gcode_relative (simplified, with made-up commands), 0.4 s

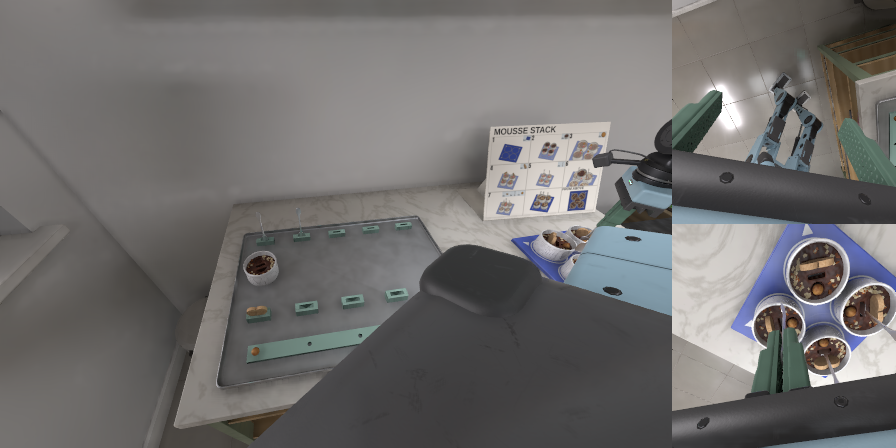R 66 -786 170, 1 -1 -100, 29 -96 1, 2. L 303 332 335, -1 0 -100, 49 -87 -1, 110. Base. Head -39 42. Camera 149 -53 536, 57 -47 -67, -64 -77 0

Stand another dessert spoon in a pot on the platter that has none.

T1 G91 G1 X-33.7 Y-1.2 Z-23.2 A-0.1 B0.5 C-1.2 S0.0
